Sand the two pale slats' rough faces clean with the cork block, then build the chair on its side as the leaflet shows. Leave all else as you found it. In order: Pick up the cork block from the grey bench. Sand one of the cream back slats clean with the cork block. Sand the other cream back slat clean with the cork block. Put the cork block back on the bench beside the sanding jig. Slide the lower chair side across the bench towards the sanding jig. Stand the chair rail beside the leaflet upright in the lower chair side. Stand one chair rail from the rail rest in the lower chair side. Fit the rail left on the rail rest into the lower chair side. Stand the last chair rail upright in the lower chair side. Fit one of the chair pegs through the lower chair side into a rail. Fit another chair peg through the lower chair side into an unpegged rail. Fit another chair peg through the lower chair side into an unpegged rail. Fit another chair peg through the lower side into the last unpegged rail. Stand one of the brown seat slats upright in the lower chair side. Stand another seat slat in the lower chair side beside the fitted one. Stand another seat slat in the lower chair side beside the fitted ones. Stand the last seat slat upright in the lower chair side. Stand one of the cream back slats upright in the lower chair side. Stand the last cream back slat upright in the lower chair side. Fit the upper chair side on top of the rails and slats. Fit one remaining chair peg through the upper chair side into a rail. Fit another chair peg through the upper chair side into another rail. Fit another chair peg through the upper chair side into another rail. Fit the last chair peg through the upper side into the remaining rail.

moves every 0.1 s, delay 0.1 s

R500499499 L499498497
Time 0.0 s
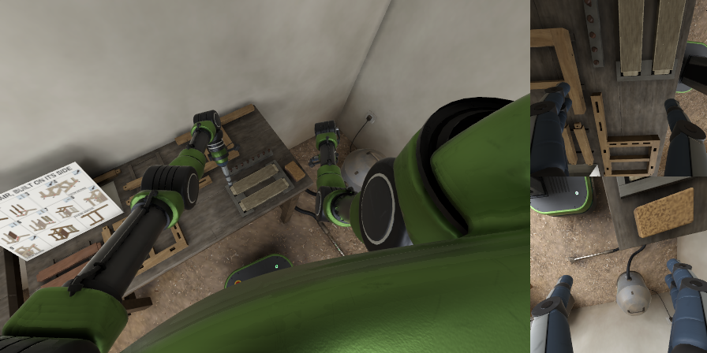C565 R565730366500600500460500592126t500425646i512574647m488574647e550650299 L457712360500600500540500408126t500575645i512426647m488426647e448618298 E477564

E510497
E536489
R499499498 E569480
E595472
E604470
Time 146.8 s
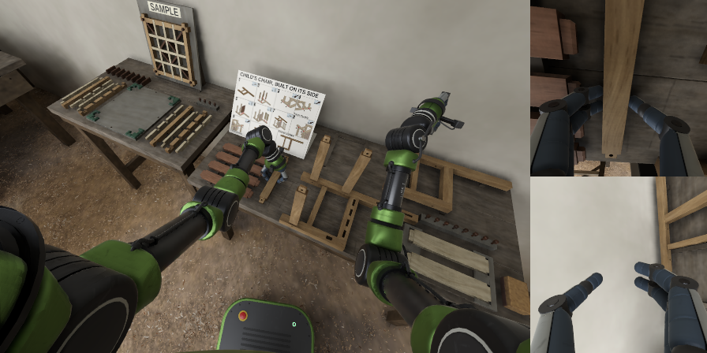C555 R639620394573544553481587454044t500469645i512530646m488529646e571646281 L510704388500600500590500456030t500520644i512473646m488474646e468631314 E508555

Li500521493
Li500522493m500526491
hold
L499496499
L499491499
L499484499
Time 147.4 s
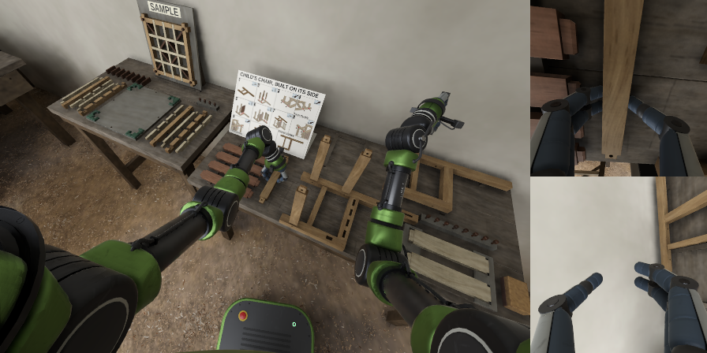C555 R639620394573544553481587454044t500469645i512530646m488529646e571646281 L510704388500600500590500456028t500519643i512474646m488474646e468631314 E508555

L499480499
L500483499
hold
hold
hold
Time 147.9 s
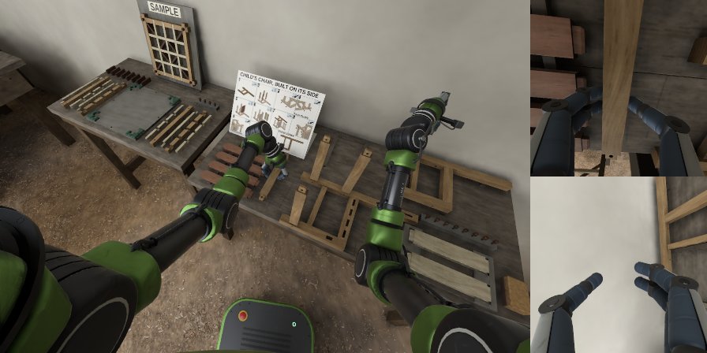C555 R639620394573544553481587454044t500469645i512530646m488529646e571646281 L511698388500600500590500456028t500519643i512474646m488474646e468632313 E508555

hold
hold
L500481493503501498500
L500464486507502495500
L501449478512503491500
L501444473515503488500
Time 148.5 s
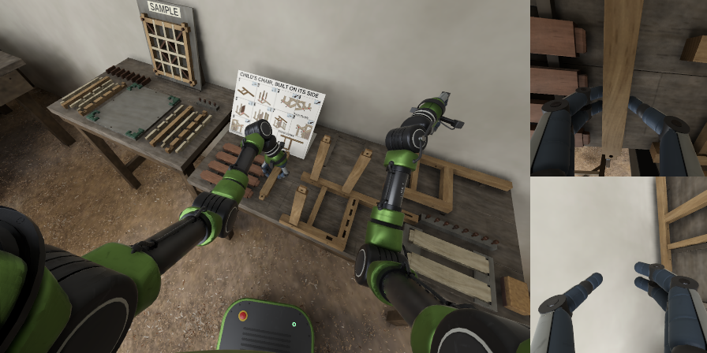C555 R639620394573544553481587454044t500469645i512530646m488529646e571646281 L511691385504600505589499455028t500519643i512474646m488474646e466638306 E508555

L502441469516503487500
L502441467515503487500
L503441466515504488500
L503442465515504488500
R499499499 L504443463515504488500t500475488i500523492
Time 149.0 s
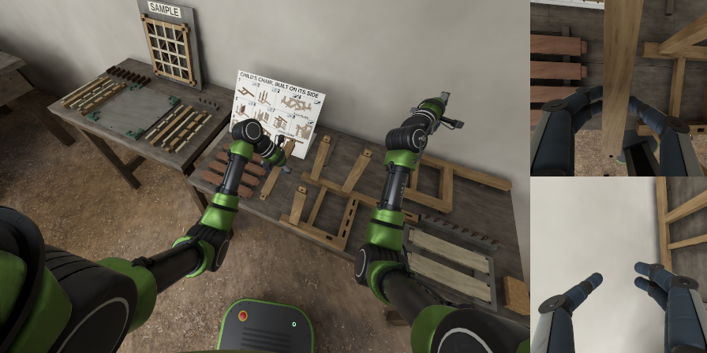C555 R639620394573544553481587454044t500469645i512530646m488529646e571646281 L513667373522594527586494450028t500519643i512474646m488474646e460649290 E508555

L504444461515503488500
L505445459515503488500
L505446458516504487500
L505448456516504486500
L504451456517504486500
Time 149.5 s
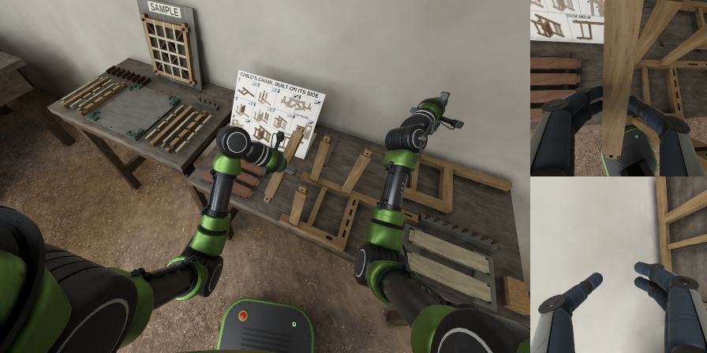C555 R639620394573544553481587454044t500469645i512530646m488529646e571646281 L516641356541578547582491443028t500519643i512474646m488474646e457655277 E508555

L504456457518504486500
L504462460517504486500
L503474472512503490500
L501486485
hold
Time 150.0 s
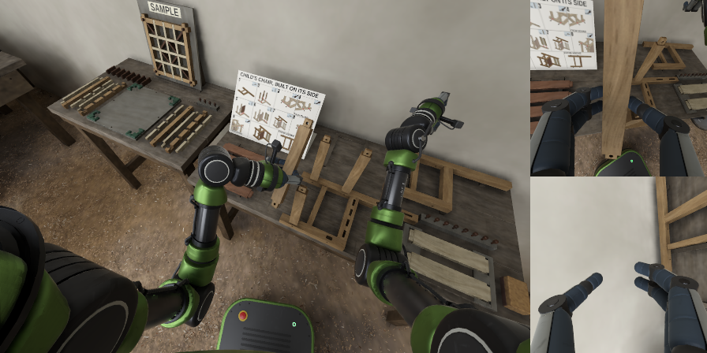C555 R639620394573544553481587454044t500469645i512530646m488529646e571646282 L518627342554560559578491438028t500519643i512474646m488474646e453658265 E508555

hold
hold
hold
hold
B499499500
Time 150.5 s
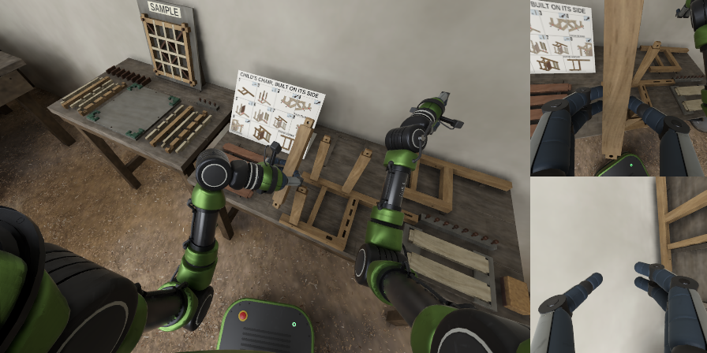C555 R639620394573544553481587454044t500469645i512530646m488529646e571646281 L518626342555559559577490438028t500519643i512474646m488474646e453658264 E508555

B492496500
B480491500
B466485501
Lt500475489m500526490 B455480501
B448477501
